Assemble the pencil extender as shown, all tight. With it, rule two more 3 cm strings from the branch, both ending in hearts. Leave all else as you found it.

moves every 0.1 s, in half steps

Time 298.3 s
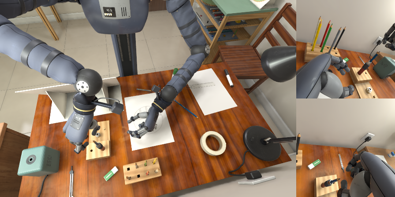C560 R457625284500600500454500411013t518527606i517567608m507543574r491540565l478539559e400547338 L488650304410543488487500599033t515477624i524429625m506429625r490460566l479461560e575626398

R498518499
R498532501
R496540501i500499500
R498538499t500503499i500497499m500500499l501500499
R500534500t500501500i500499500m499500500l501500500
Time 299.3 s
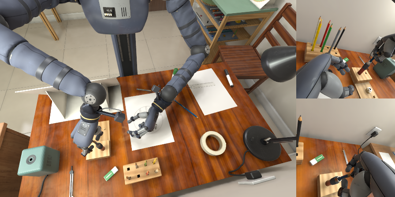C560 R456640284500600500454500411009t518530606i518564607m506544574r491540566l479539559e402556336 L488650304410543488487500599033t515477624i524429625m506429625r490460566l479461560e575626398

R500502500i500501500
hold
Rl500500499
Rt500504500i500496500
Rt500505500
Ri500495500
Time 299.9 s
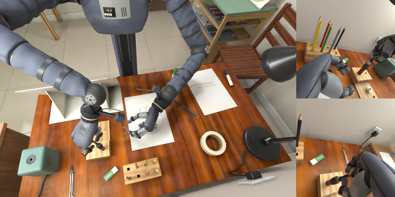C560 R456641284500600500454500411004t518534607i518561608m506543574r491540566l479539559e402556336 L488650304410543488487500599033t515477624i524429625m506429625r490460566l479461560e575626398

Ri501495500
Ri501495500
Rt500501500i501495500
Rt500502500i500495500
Rt500499500i499500500
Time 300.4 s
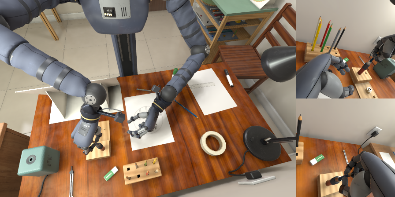C560 R456641284500600500454500411000t518535607i519555608m506543574r491540566l479539559e402556336 L488650304410543488487500599033t515477624i524429625m506429625r490460566l479461560e575626398

Rt500503498i500497498m500500499
Rt501507495i502493495m500500497r500500497l500500498
Rt501510494i502491494l501500497
Rm500500497r500500497
Rt501510495i501490495m500500497r500500497l501501497
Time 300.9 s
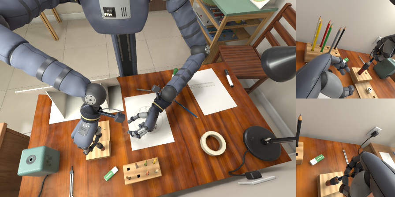C560 R456641284500600500454500411000t518536606i519555607m506543571r491540562l479539556e402556336 L488650304410543488487500599033t515477624i524429625m506429625r490460566l479461560e575626398

Rt501508496i502492496m500500497
Rt500505498i501495498m500500497r499500497l500500498
R500500500501500498500m500500497r499500497l500500498
R500502500t501508496i500492496m500500497l500500498
R499504502t501509495i501491495m500500497r500501498l500501498
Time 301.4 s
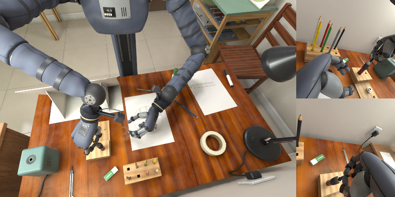C560 R456641284501600500454500411000t518536606i521554608m506543566r490540558l479540553e401556336 L488650304410543488487500599033t515477624i524429625m506429625r490460566l479461560e575626398

R499506502t501510495m500500497
R500510500i500491495m500501498l500501499
R500516500t502512494i501489493r500501499l500501499
R499518502t502514493i501487492m500501499
R498520501t502516491i502485490m500501499r500502499l500501499
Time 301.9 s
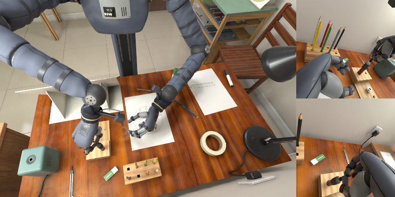C560 R456642284501600499454500411000t518536606i519554607m506545563r490541557l478541551e402557336 L488650304410543488487500599033t515477624i524429625m506429625r490460566l479461560e575626398

R498520501t503518490i504483489
Rt503520488i504482487
R499518502i504481486r499501500
Rt503520488
hold
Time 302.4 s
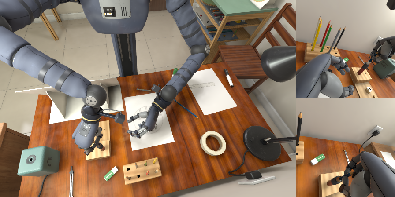C560 R456643283501600499454500411000t518536605i519555607m506545563r490543556l478542551e402558336 L488650304410543488487500599033t515477624i524429625m506429625r490460566l479461560e575626398

hold
R499518502
R499520502
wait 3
R498512501t501511495i502489494
R498506501t500500501i500499500
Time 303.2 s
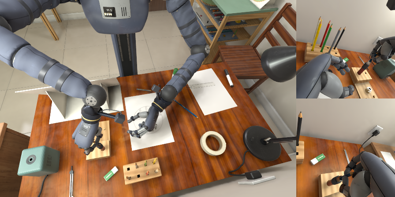C560 R456643283501600500454500411000t518536605i519554608m506545563r490543556l478542551e402558336 L488650304410543488487500599033t515477624i524429625m506429625r490460566l479461560e575626398

R499500502t500498500i500501500
R499496502t500497500i500503500
R500486500t500496500i500504500
R500472500t500492501i499510500m500499503r500499502l500499501e499480502
R499452502t499486501i498517500m500499506r500498504l500500503e496464505
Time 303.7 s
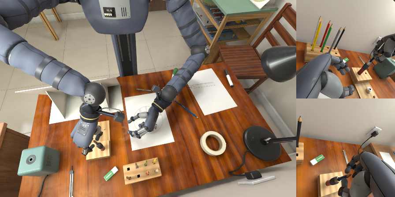C560 R456638284501600500454500411010t518529606i518563608m506544564r490542557l478541552e401555337 L488650304410543488487500599033t515477624i524429625m506429625r490460566l479461560e575626398

R498434501500502500500t497483507i496522506r500499503l500499503
R495432509500518500500t498483514i497524517m500500506r500499506l501498506
R490442520500536500500t498476517i498526516m500500506
R487468532502554501500t501473509i501519508r500499505l500500503
R483492539502568501500t501482502i501511500r500500502l500500502e530498496
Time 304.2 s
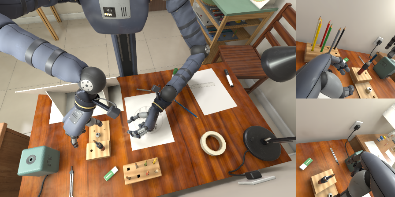C560 R453624289501600500428501430064t516493624i515600625m506544573r490540565l478540558e401548338 L488650304410543488487500599033t515477624i524429625m506429625r490460566l479461560e575626398

R480504542501576502500t500491498i501506498m500500501r500500502e531508494
R478504542501576502500e524512494
R481504538500570500500e518514495
R484502535500560500500e509514496
R487502525502544501500e505512497
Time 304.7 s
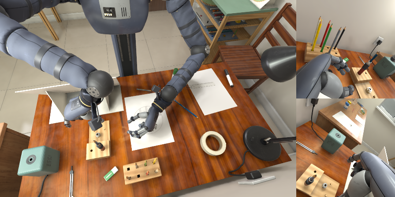C560 R448625299501600500401501487071t515488623i516605623m506544574r490540566l478539559e406550337 L488650304410543488487500599033t515477624i524429625m506429625r490460566l479461560e575626398

R492504514502526501500
R496502505500512500500
R499500502500504500500
hold
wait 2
Ri501501500m499500504
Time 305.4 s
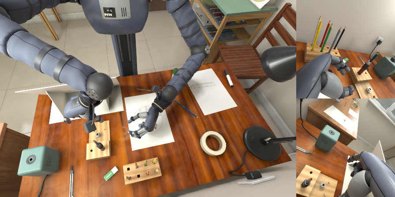C560 R448625300501600500400501495071t515488623i516605623m506544574r490540566l478539559e407551337 L488650304410543488487500599033t515477624i524429625m506429625r490460566l479461560e575626398

Ri504501501m499505523
Ri506500501m498528544
Ri507499501m498551544
Rm498552525
Rm503536506
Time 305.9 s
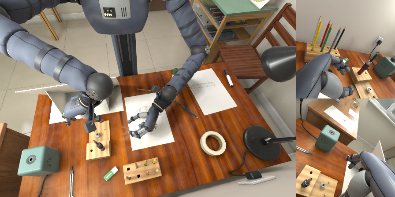C560 R448625300501600500400501495096t515488623i524605624m503595625r490540566l478539559e407551337 L488650304410543488487500599033t515477624i524429625m506429625r490460566l479461560e575626398

Rm503517500
hold
hold
hold
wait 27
R499510502t500504501i500498500m500498500
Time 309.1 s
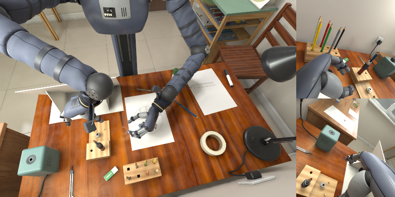C560 R448625300501600500400501495096t515488623i524605624m506606625r490540566l478539559e407551337 L488650304410543488487500599033t515477624i524429625m506429625r490460566l479461560e575626398

R499518502t500516502i500490501m500490500
R500526500t500517502i500486501m500488500
R500530500t500514500i500487500m500488500
R500532500t500511500i500489500m500488500
R500530500t500512500i500489500m500488500
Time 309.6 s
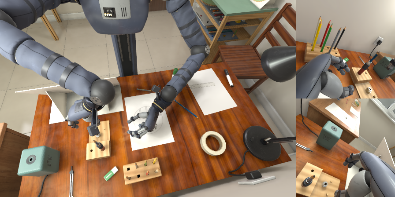C560 R447633301500600500400500495063t515509624i524586625m506588625r490540566l478539559e407555336 L488650304410543488487500599033t515477624i524429625m506429625r490460566l479461560e575626398

R500530500t500515500i500488500m500488500
R500530500t500512500i500488500m500488500
R500532500i500489500m500488500
R500530500t500502500i500495500m500495500
R500530500t500501500i500497500m500495500e509512498
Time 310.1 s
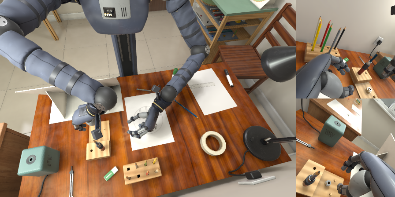C560 R447642300500600500400500495034t515523625i524571626m506573625r490540566l478539559e409561335 L488650304410543488487500599033t515477624i524429625m506429625r490460566l479461560e575626398

R500530500t500505499i499497499m500497499r500500499l501500500
R499530502t500501500i500499500m500497500r501500500
R499532502m500499500
R500532500
R500530500r499500500
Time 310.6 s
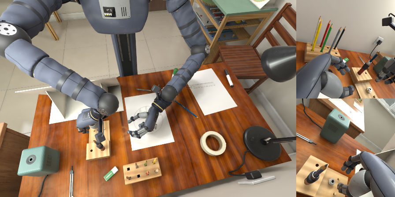C560 R447651301501600500400501495031t515524625i524570625m506570625r491540566l479539559e411566335 L488650304410543488487500599033t515477624i524429625m506429625r490460566l479461560e575626398

R500530500r499500500
R500530500
R500532500
R500530500
R499526502
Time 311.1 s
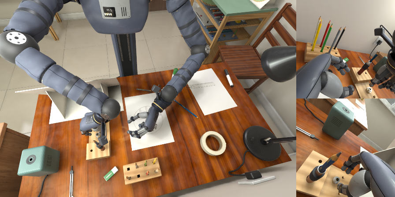C560 R447659301500600500400500495031t515524625i524570625m506570625r490540566l479539559e412572335 L488650304410543488487500599033t515477624i524429625m506429625r490460566l479461560e575626398

R500520500500500500500
R500510500
hold
hold
R502510501
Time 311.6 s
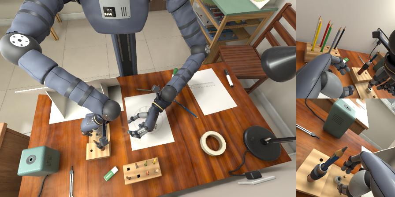C560 R447661301500600500400500495031t515524625i524570625m506570625r490540566l479539559e413573335 L488650304410543488487500599033t515477624i524429625m506429625r490460566l479461560e575626398

R502520501
R500526500
R500528500e501530504
R499526502e496534505
R498522501e499526504
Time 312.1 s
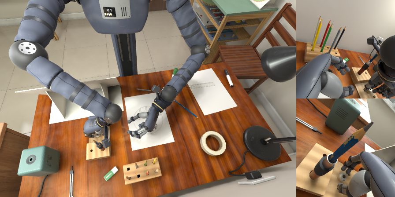C560 R448668301500600500400500495031t515524625i524570625m506570625r490540566l479539559e414580336 L488650304410543488487500599033t515477624i524429625m506429625r490460566l479461560e575626398

Re499514502
hold
R500500500
Rt500505500i500495500m500496500
Rm500495500
Rt500505500i500494500m500495500
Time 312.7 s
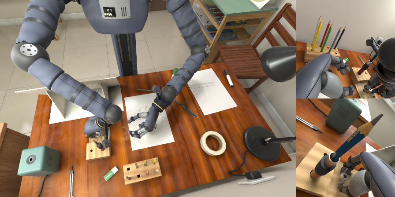C560 R448670301500600500400500495024t515528625i524566626m506567625r490540566l479539559e414582336 L488650304410543488487500599033t515477624i524429625m506429625r490460566l479461560e575626398

Rt500505500i500494500m500495500
Rt500504500i500494500m500495500
Rt500505500i500494500m500495500
Rt500502499i500498499m500499499
Rt500507498i499498499m500498499r500500499
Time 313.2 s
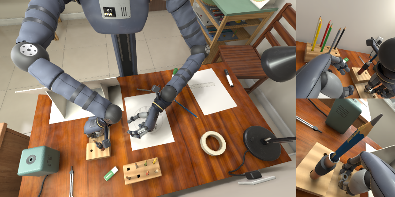C560 R448669301500600500400500495015t515531625i524560626m506562626r490540566l479539559e414582336 L488650304410543488487500599033t515477624i524429625m506429625r490460566l479461560e575626398

Rt501511496i499496498m500497498r500500497l500500497
Rt501512496i499495498m500495498
Ri499494498r500500497
Ri499493498m499494498r500500497l501501498
Rl501501498
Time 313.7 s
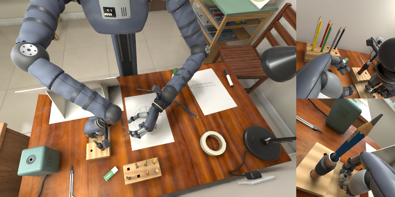C560 R448670301500600500400500495013t516533624i524561625m506562625r490540561l479540555e414582336 L488650304410543488487500599033t515477624i524429625m506429625r490460566l479461560e575626398

Rr500500497l501501498
Rm500495498l500500498
R500498500r500501497l500500498
R500490500
R500478500r500501498l500501498
R500462500
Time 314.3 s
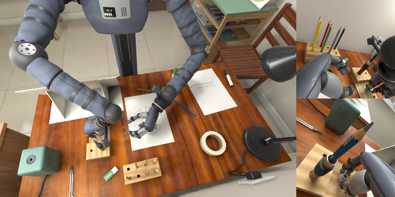C560 R448667301500600500400500495013t516533624i524560625m506561625r490541558l479541552e413580336 L488650304410543488487500599033t515477624i524429625m506429625r490460566l479461560e575626398

R500446500
R500428500r500501499
R499412502500494500500e481442495
R500404500500474500500e472426496
R498402499502452501500t500511497i498494498r499501499
